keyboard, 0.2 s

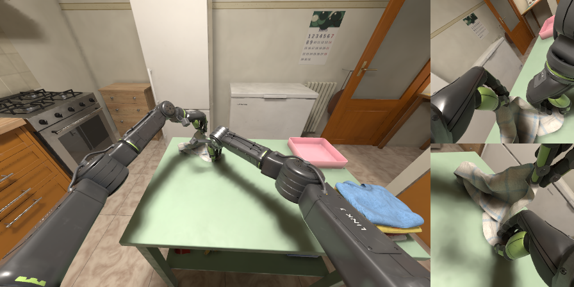R -15 494 562, 0 100 0, -17 0 98, 14, tips 15 31 124, 21 62 125, 4 58 125, -13 57 122, -28 59 109. L -57 364 621, 27 93 25, -70 37 -61, 0, tips 15 -39 125, 22 -51 126, 7 -50 126, -13 -47 122, -28 -49 109. Base. Camera 1309, 0 58 81, 100 0 0

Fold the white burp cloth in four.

R> f1 x8 thumb 0 1 0 index 0 -3 0 middle 0 -3 0 ring 0 -4 0 little 0 -3 0 L> w1
